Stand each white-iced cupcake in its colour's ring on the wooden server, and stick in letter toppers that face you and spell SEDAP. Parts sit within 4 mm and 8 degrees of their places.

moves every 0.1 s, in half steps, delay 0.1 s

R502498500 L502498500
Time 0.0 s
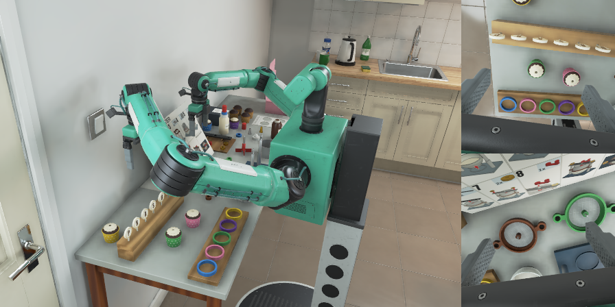C528 R474678636501600500539500592110e545634695 L436655525500600501538499592110e479614442

R502488500
R504470501
R504468501
R502482498
hold
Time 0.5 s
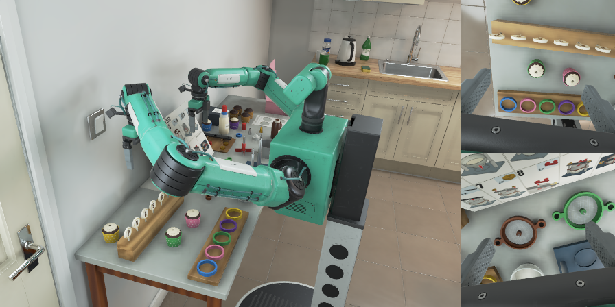C528 R474673637501600500539500592110e545633695 L436655525500600501538499592110e479614442

R502498500
hold
hold
R504498501
R506498501
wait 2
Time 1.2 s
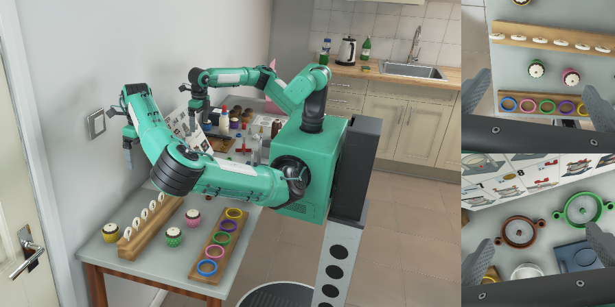C528 R474673637501600500539500592110e545633695 L436655525500600501538499592110e479614442

hold
B500500504
B500500515
B500500530
B500500544
B500500556
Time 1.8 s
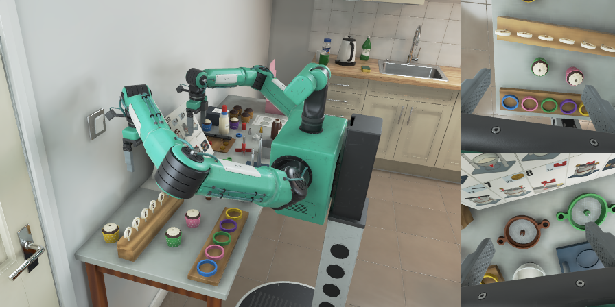C528 R471673632501600500535500594110e539633693 L437655519500600500535500594110e483614438

B500500565
B500500572
B500500575
L504498501 B500500575
B500500571
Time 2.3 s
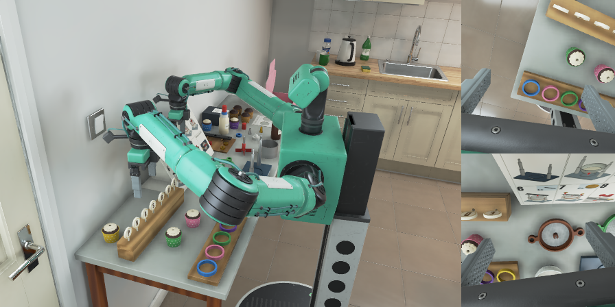C528 R455673601501600500512500599110e506633677 L449655483500600501511499599110e513614416

B500500565
B500500555
B500500543
B500500528
B500500513
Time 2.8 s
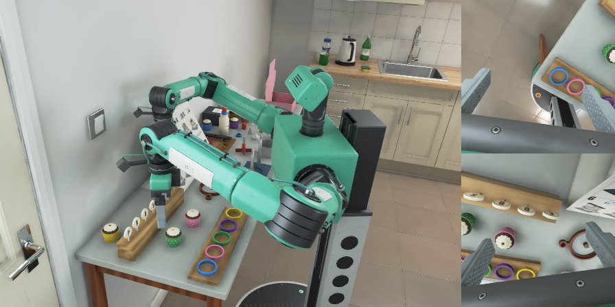C528 R446673571501600500490500599110e480632656 L466655454499600501490499599110e543614402

hold
hold
hold
hold
R512500531500512500467 L496496479
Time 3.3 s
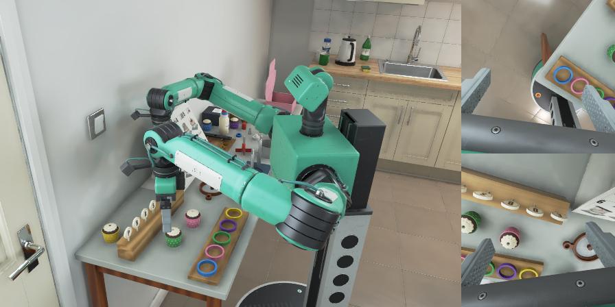C528 R446673568501600500487500599110e478633653 L468655452500600501487499599110e547614401

R523502564500526500500 L489492455
R532504599500540500500 L484488435
R539504619500548500500 L482486422
R541504630500550500500e582518604 L480486416e506508493
R542504628500550500500e589518599 L479486418e502504498
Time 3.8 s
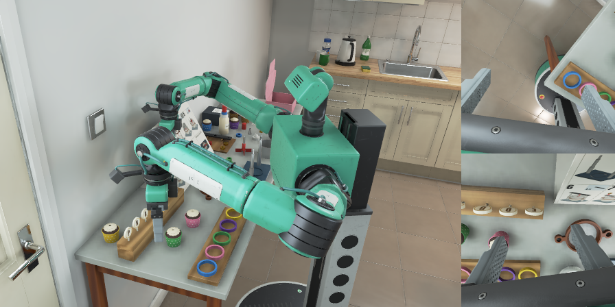C528 R452674586501600500513500599077e488635670 L465654439500600501487499599110e548617399

R544506628500552500500e594526592 L482488431e498504500
R544506628500552500500e598534585 L489494448e494504499
R541506630500552500500e600538575 L494496472
R541506630500552500500e602542565 L500496492
R543506630502552498500e604544558
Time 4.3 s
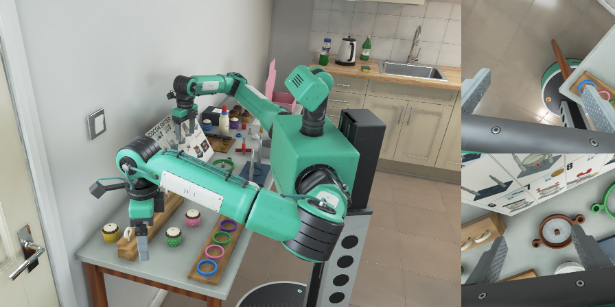C528 R462676619500600499556501583077e514643694 L461652423500600501487499599110e549618398

R544504628502550498500e602542547
R542504626500550500500
R542506628500552500500
R542506628502552500500
R542506628502552500500
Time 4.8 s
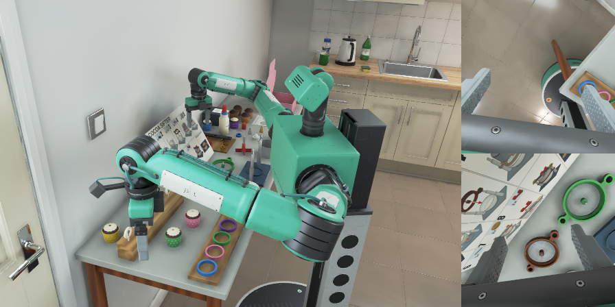C528 R473678653500600499588501548077e542655706 L461651423500600500487500599110e549618399

R542504628502550500500
R544504628500550498500
R542504628500550498500
R542506628502552500500e568510498
R542506628502552500500e568496497
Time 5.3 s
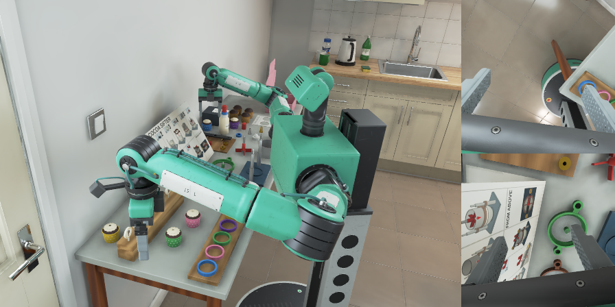C528 R484680686500600499600500504077e565665709 L461651423500600500487500599110e549618399

R542506626502552500500e564474496
R540506625502550500500e559454494 Le498498502
R540506627502550500500e551442493 Le500502502
R540504627502550500500e541434491
R540504627502550500500e524430491
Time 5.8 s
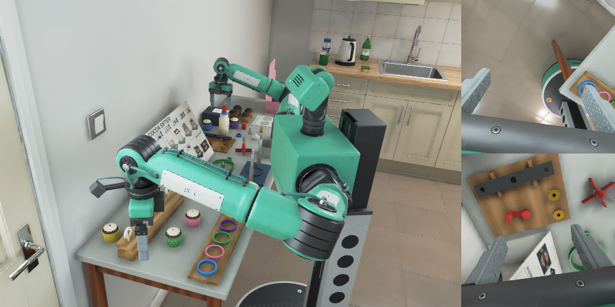C528 R495682720500600499591499458077e582657707 L461651423500600500487500599110e549618399

R540506627502550500500e505448495
R538508627502552500500e490476500
R538514627502552500500e476496505
R536522625502550500500e466502507
R534538616502550500500e461510508 L502500498
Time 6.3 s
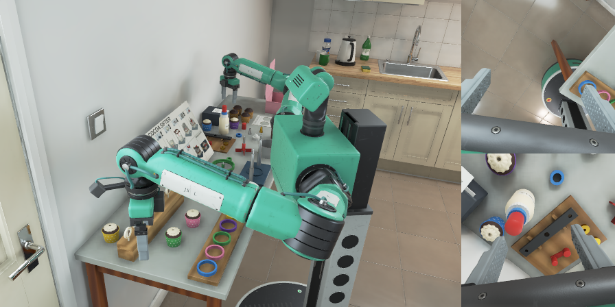C528 R506684753500600499562499421077e584647706 L461651423500600500487500599110e549618399

R531554603502552500500
R521578572502552500500
R513598544502548500500
R504592521502540500500
R502572509502530500500
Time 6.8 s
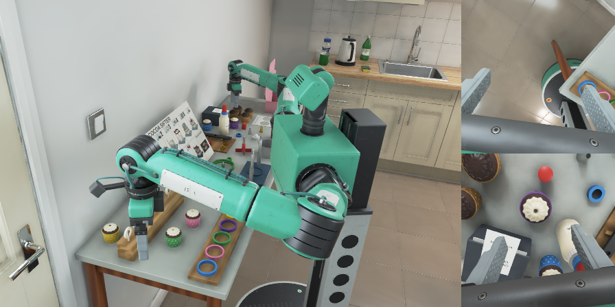C528 R514701776500600499520499402077e576650708 L461651423500600500487500599110e549618399

R500538502502516500500
hold
R500498498
hold
hold
